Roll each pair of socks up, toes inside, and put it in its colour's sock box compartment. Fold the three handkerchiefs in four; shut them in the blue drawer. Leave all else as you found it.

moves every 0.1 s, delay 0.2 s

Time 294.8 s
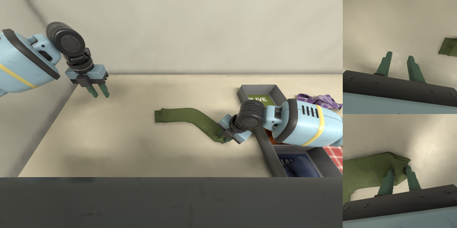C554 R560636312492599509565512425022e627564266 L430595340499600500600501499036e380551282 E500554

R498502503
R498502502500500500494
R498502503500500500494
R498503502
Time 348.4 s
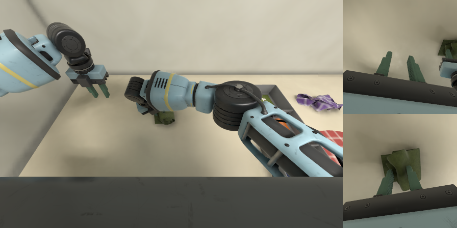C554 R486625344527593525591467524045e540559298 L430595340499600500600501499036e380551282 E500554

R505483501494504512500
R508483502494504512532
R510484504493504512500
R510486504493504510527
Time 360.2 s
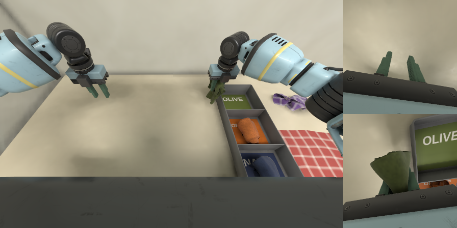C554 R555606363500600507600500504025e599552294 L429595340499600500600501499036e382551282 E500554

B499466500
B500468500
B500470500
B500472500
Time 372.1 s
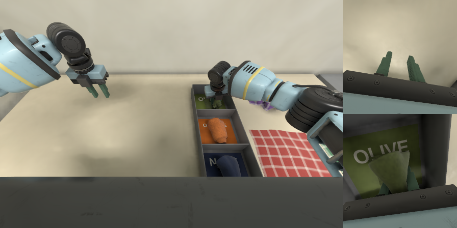C554 R562631363526596509596474501025e588562295 L430595340499600500600501499036e380551282 E500554

hold
hold
hold
hold
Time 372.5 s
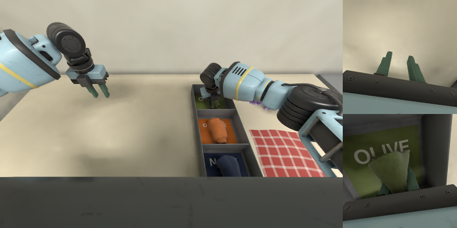C554 R561631363534594509594466501025e586562296 L430595340499600500600501499036e380551282 E500554

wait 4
R500501500
R500503500
R500505500
R500506499
R500506499
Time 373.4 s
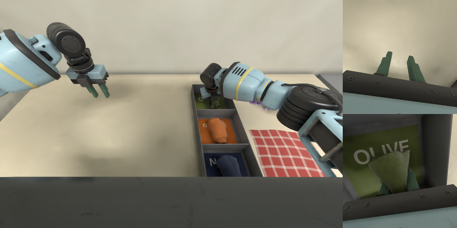C554 R561632363534594509594466501025e585563296 L430595340499600500600501499036e380551282 E500554

R500500500
hold
hold
hold
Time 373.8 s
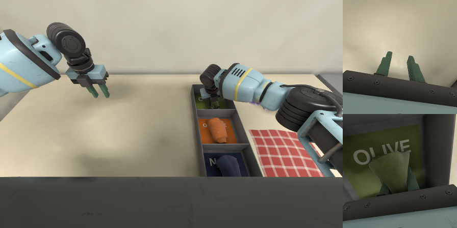C554 R561632363534594510594466501025e585563296 L430595340499600500600501499036e380551282 E500554

hold
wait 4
R498499500500500502509
R496498499499500504530
R495497499499500506500
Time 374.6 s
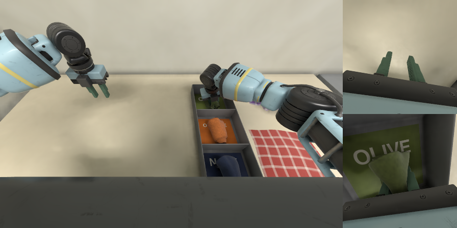C554 R561632363534594509594466501025e586563296 L430595340499600500600501499036e380551282 E500554

R494498500500500508523
R495499500500501510500
R497499500500501510512
R497500500500500509500
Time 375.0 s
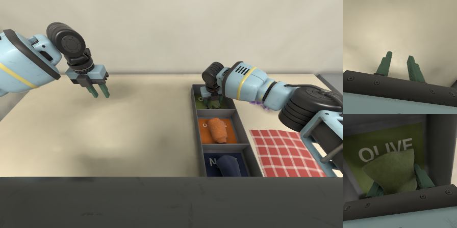C554 R558631362524597509597476501067e589563295 L430595340499600500600501499036e380551282 E500554

R497500500500500509511
R497501500499500509500
R497501500499500509506
R498501500500500508500
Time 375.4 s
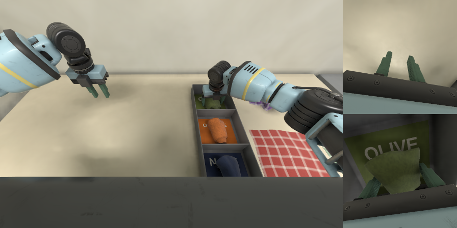C554 R557631362510599509599490501090e593564293 L430595340499600500600501499036e380551282 E500554

R499500500500500506500
hold
R500500500
hold
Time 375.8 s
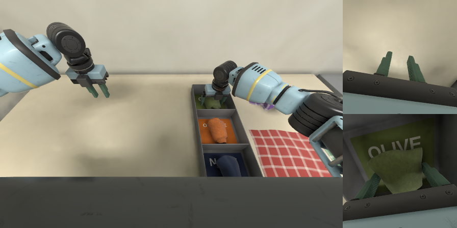C554 R556632362501600508600499501097e594565292 L429595340499600500600501499036e380551282 E500554

hold
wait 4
R500494500500500500503
R500486501501500500507
R500477501
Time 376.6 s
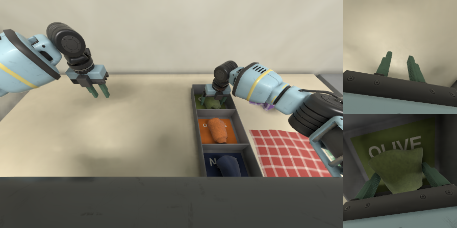C554 R556631362500600508600500501100e595565292 L430595340499600500600501499036e380551282 E500554

R500472500
R501469500e506483502
R502469500e506482502
R503468500
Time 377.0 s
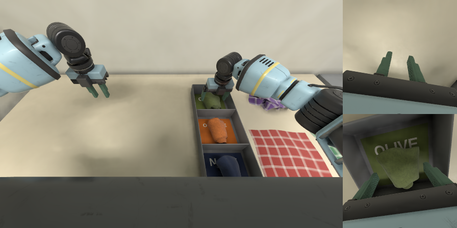C554 R556620362500600509600500501104e597560292 L430595340499600500600501499036e380551282 E500554

R503470499
R503476499
R503483499
R502491500
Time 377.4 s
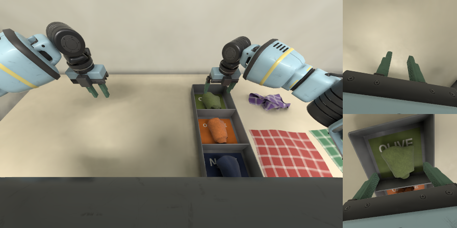C554 R558607362500600509600500501104e600554292 L430595340499600500600501499036e380551282 E500554

hold
hold
R504497494500496500496 L498499496500504500500
R509494486499492500486 L496497491500508500503
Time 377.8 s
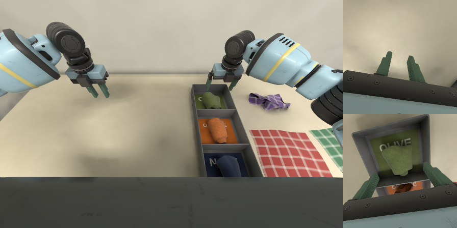C554 R558605362500600509600500501104e600553292 L430595340499600500600501499036e380551282 E500554

R515490477499488500500 L493495485500512500500
R519488471498485499490 L492495481500515500500
R521486468498483499500 L490494480500517500500
R520486468498483499490e528491479 L490494480500517500500
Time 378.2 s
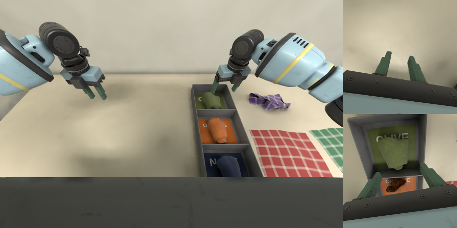C554 R564601353499600507598499517079e609552286 L427593335499600500598501482039e375550278 E500554

R520486469498483500500e527490478 L490494479499517500500
R521486469497483500490 L491495479499518500503
R521487468497483499500 L491496480500518500500
R520486469498483499490 L490494481500517500500
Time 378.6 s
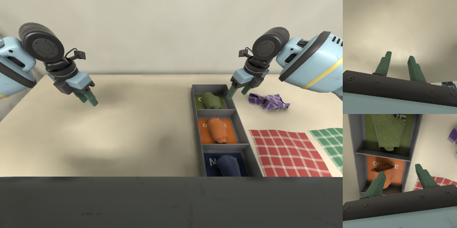C554 R572595339499600504591499542059e621549277 L422591326500600500590500457042e369549271 E500554

R520487469498483499500 L490494480500517500500
R520487469498484499495 L491494480500516500500
R517489475498487499500 L493495484499513500500
R512492482498490500500 L494496489499510500500
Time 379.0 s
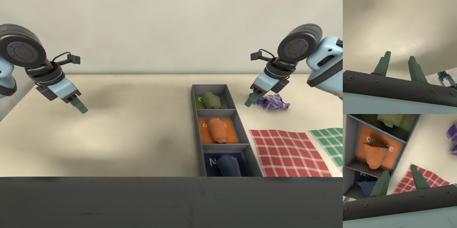C554 R581590326500600502577499563044e630546266 L418588317500600501576500436042e364548263 E500554

R506497491 L497499495
L499500499500502500500
hold
hold
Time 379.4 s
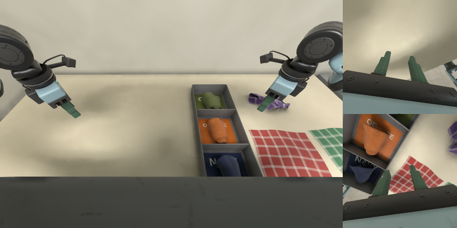C554 R584588321500600500571500570044e633545262 L417587315500600500570500428042e363547261 E500554

hold
B500499500
B499496500
B498494500
B498491500
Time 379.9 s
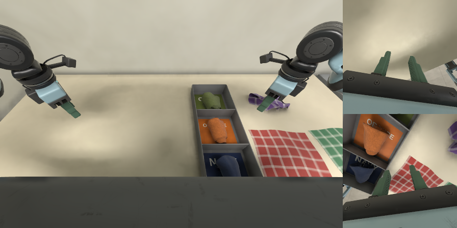C554 R584588321500600500572500570044e633545262 L417588315500600500570500428042e363547261 E500554

B498488500
B497486500
R501500500 B496484500
B496481500
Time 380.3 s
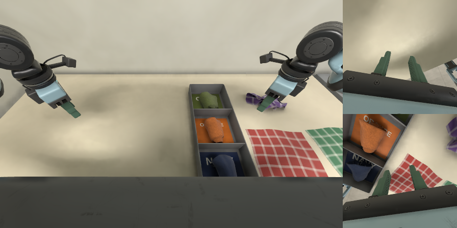C554 R584588321500600500572500570044e633545262 L417588315500600500570500428042e363547261 E500554

B496479500
B495477500
B494474500
B494472500
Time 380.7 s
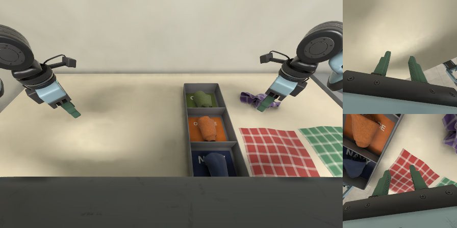C554 R584588321500600500572500570044e633545262 L417588315500600500570500428042e363547261 E500554

B494471500
B494469500
B493467500
B492466500
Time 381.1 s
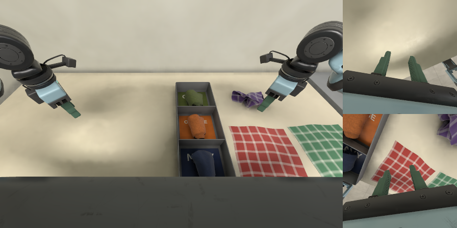C554 R584588321500600500572500570044e633545262 L417587315500600500570500428042e363547261 E500554

B492465500
B492463500
L500500500 B492462500
B492461500
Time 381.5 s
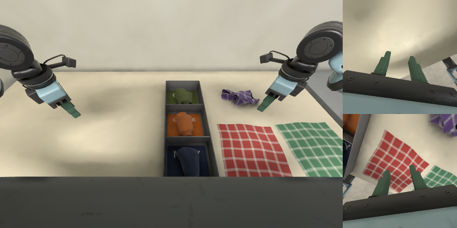C554 R584587321500600500572500570044e633545262 L417587315500600500570500428042e363547261 E500554

B492461500
B491460500
B491460500
B491459500
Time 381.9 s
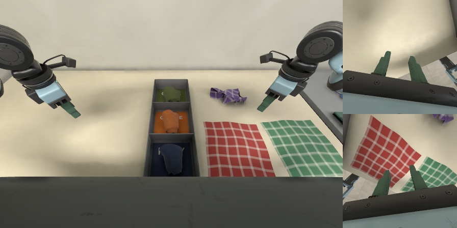C554 R584588321500600500572500570044e631545263 L416587315500600500570500428042e360547261 E500554

B492460500
B492460500
B491460500
B491460500
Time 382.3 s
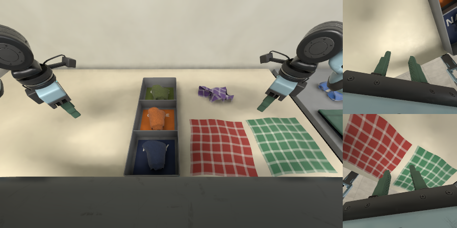C554 R584588321500600500572500570044e633545262 L416587314500600500570500428042e362547261 E500554

B491461500
B492462500
B492463500
B493464500
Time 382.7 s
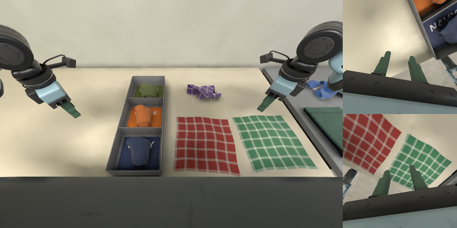C554 R584588321500600500572500570044e633545262 L416587315500600500570500428042e362547261 E500554

B493465500
B493467500
B493469500
B493470500
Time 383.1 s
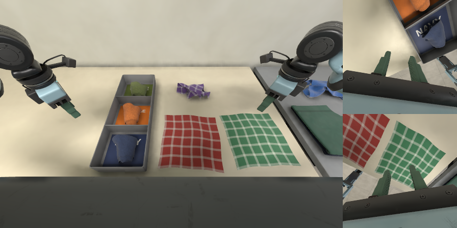C554 R584588321500600500572500570044e633545262 L416587315500600500570500428042e362547261 E500554

B494472500
B494474500
B495476500
B495478500
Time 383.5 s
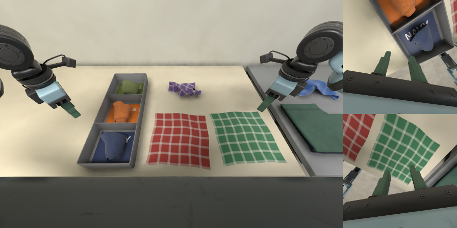C554 R584588321500600500572500570044e633545262 L416587315500600500570500428042e362547261 E500554

B496481500
B496483500
B497485500
B498488500
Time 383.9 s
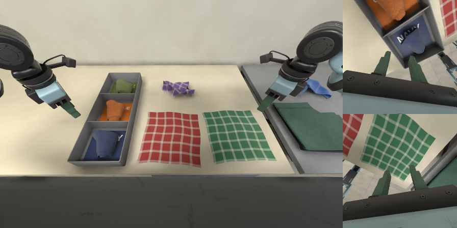C554 R584588321500600500572500570044e632545262 L416587315500600500570500428042e361547261 E500554

B498490499
B498493500
B499496500
hold
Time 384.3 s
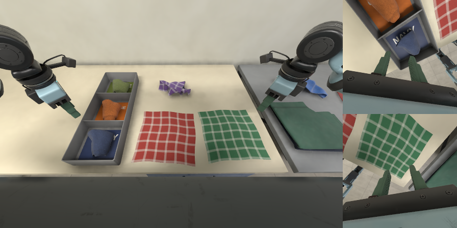C554 R584588321500600500572500570044e632545262 L416587314500600500570500428042e362547261 E500554

hold
R491502496500502500500 L506501505500498500500
R481504491500505500497 L515501510500496500500
R470507486500508500500 L524502516500494500500
